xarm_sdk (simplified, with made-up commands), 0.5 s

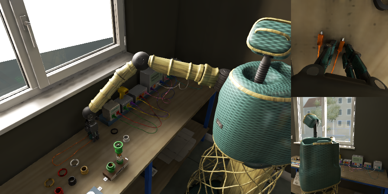R 902 -383 18, 0 0 -100, -60 80 0, 30. Camera 779 732 1162, -18 -79 -59, -98 22 1
arm.set_servo_cartesian([902.3, -383.5, 18.4, -180.0, -0.1, -143.1])
arm.set_gripper_position(228)

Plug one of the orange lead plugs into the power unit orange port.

arm.set_servo_cartesian([901.8, -382.8, 15.0, -179.8, -0.5, -143.2])
arm.set_gripper_position(122)
